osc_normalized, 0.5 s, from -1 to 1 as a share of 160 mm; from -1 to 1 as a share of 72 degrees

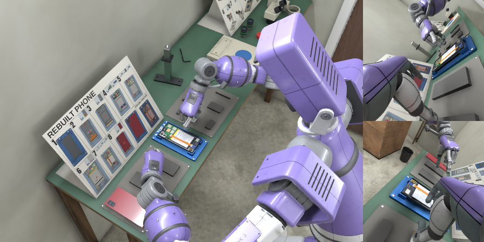R 498 -45 43, 0 3 -100, 1 100 3, 26, tips 16 19 107, 16 75 107, 6 44 74, -10 40 66. L 520 194 58, 47 -27 -84, -31 84 -44, 55, tips 15 1 125, 15 -94 126, 6 -44 74, -10 -40 66. Base. Camera 87 708 1159, 32 -52 -79, -85 -53 0

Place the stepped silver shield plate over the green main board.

[0.132, -0.254, -0.026, 0.002, 0.000, 0.007, 0.43, -0.002, -0.007, -0.003, 0.000, 0.000, 0.000, 0.000, 0.000, 0.000, 0.000, 0.000, 0.000, 0.000, 0.000, 0.000, 0.000, 0.000, 0.000, -0.15, 0.000, 0.000, 0.000, 0.000, 0.000, 0.000, 0.000, 0.000, 0.000, 0.000, 0.000, 0.000, 0.000, 0.000, 0.000]
